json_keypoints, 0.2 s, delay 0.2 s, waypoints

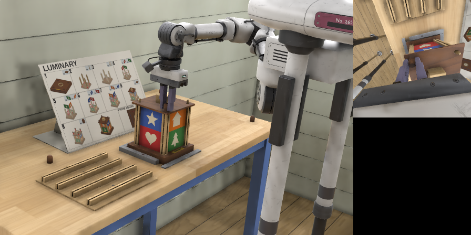R 552 123 1029, 0 0 -100, 99 12 0, 18. Base. Camera -470 1175 1509, 64 -69 -33, -71 -70 7
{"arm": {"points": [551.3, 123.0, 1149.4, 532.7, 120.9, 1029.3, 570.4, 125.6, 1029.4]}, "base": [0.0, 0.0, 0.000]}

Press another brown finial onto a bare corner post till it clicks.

{"arm": {"points": [551.7, 122.7, 1153.4, 533.3, 120.8, 1033.4, 570.0, 125.4, 1033.4]}, "base": [0.1, -0.2, 0.000]}
